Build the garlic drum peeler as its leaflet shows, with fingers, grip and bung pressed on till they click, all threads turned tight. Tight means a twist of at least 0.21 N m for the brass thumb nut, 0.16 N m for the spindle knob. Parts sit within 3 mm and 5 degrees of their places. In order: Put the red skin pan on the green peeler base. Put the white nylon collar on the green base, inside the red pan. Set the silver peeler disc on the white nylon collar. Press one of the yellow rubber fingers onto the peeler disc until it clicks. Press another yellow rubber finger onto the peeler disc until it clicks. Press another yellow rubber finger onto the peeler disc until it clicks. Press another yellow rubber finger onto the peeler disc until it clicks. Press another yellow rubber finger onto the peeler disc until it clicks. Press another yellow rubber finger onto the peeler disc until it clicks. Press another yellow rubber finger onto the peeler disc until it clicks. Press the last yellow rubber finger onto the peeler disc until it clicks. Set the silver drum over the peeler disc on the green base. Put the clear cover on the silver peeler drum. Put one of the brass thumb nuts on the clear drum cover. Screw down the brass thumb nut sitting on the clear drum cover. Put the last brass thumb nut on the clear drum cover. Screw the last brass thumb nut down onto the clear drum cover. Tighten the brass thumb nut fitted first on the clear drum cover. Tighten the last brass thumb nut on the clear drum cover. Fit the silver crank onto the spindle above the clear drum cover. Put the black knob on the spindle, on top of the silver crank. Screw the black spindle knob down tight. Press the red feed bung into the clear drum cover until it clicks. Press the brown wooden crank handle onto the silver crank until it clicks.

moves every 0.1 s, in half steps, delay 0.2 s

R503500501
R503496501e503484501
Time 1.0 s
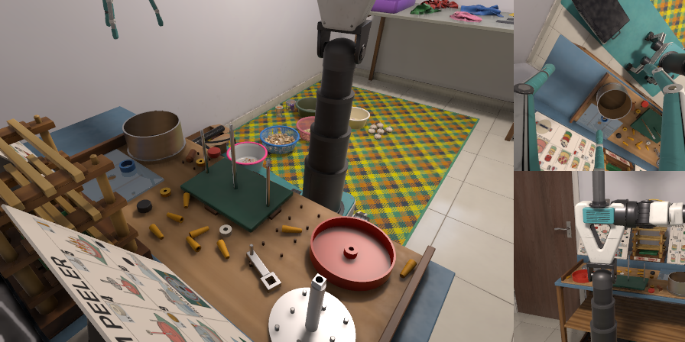C537 R406557506500600500583500444175t500404700i583548700m417548700e454490584

R503482501e504458499
R503464501e506434498
R504450499e506422498
R504446499e506418498
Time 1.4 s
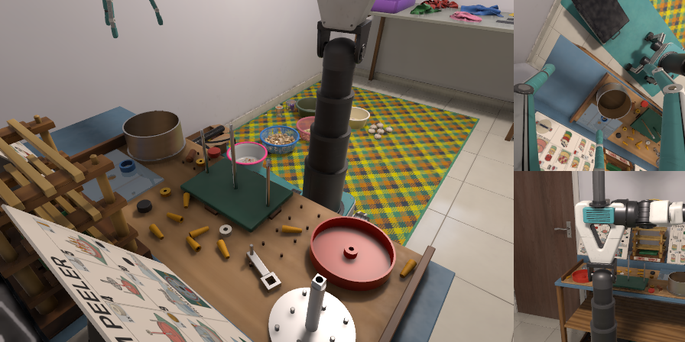C537 R406555506500600500583500444175t500404700i583548700m417548700e454488584

R504448499e504422499
R503450501e504420499
R503446501e506416498
R503448501e505418497
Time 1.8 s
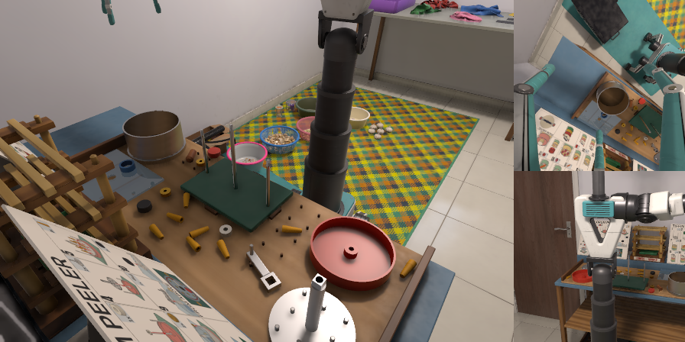C537 R406546506500600500583500444175t500404700i583548700m417548700e455475584

R503450501e505418497
R503462498e504422495
Re504440495
hold
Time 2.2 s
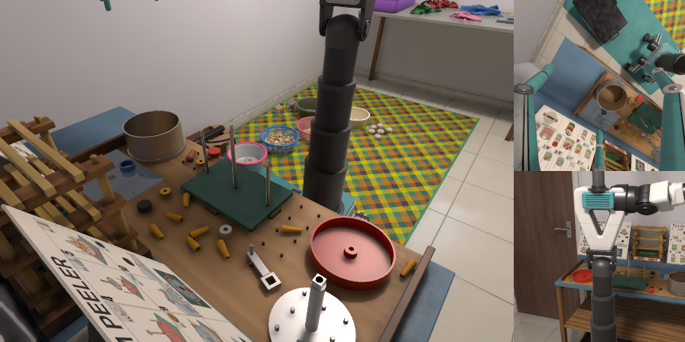C537 R406538506500600500583500444175t500404700i583548700m417548700e456461583

hold
hold
hold
B500501500
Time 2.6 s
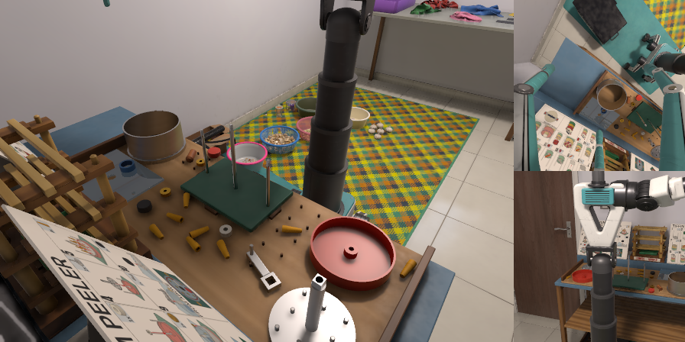C537 R406536506500600500583500444175t500404700i583548700m417548700e456454582

B502507498
B505518495
B508531492
B511542489
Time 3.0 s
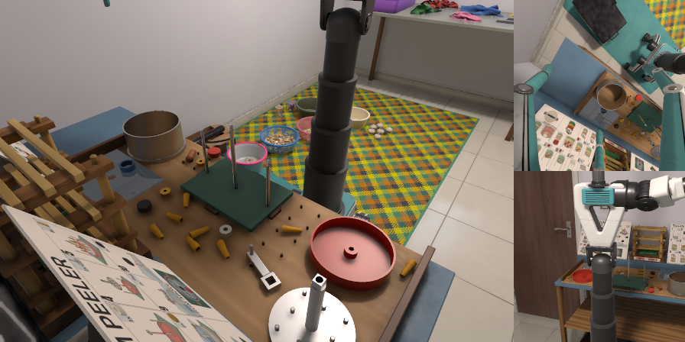C537 R406536506500600500583499444175t500404700i583548700m417548700e457454582

R517492490 B514552487
B516559485
B517563483
B517564482
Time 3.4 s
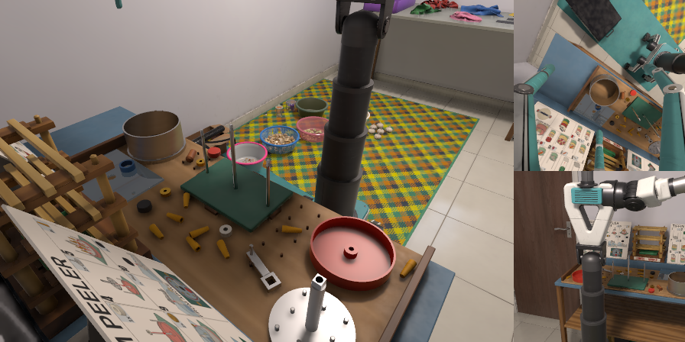C537 R420536496500600500581500441175t500404700i583548700m417548700e471454573

B517563483
B517561484
B516556485
B513549486
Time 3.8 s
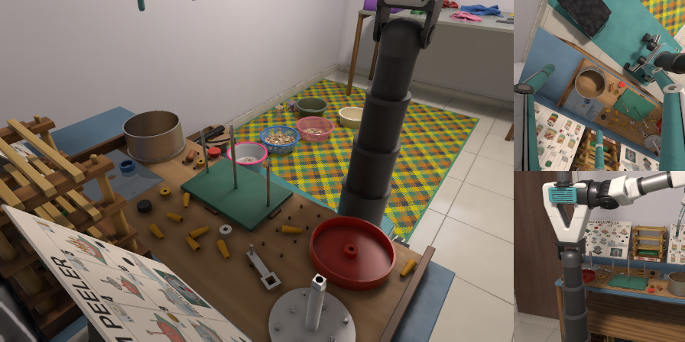C537 R439535482500600500578500437175t500404700i583548700m417548700e493454556

B510539489
B508529493
B505516496
hold
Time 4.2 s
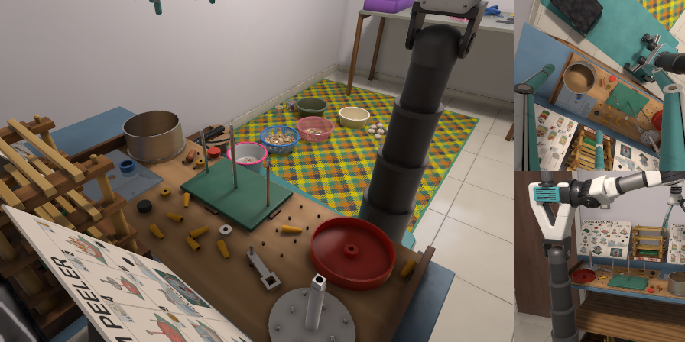C537 R452535471500600500576500435175t500404700i583548700m417548700e509454543

hold
hold
hold
hold
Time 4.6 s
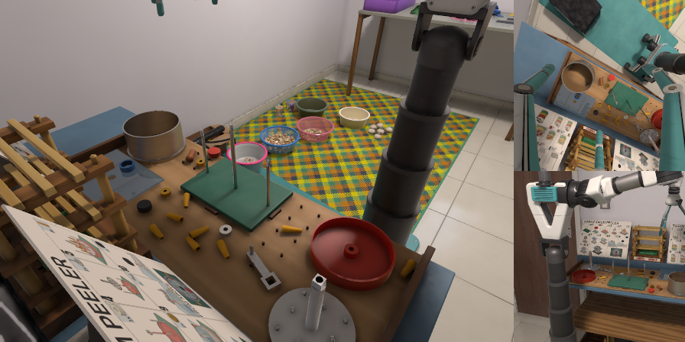C537 R452536471500600500575500434175t500404700i583548700m417548700e512454540

hold
hold
hold
hold
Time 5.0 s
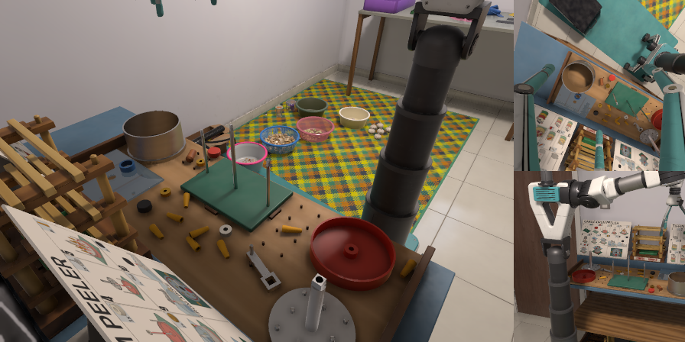C537 R452536471500600500575500434175t500404700i583548700m417548700e512454540

hold
R511508488500502500500t500502500i498499500m502499500
R520514471500506500500t500508500i493496500m507496500
R537528440500510500500t500512500i490494500m510494500
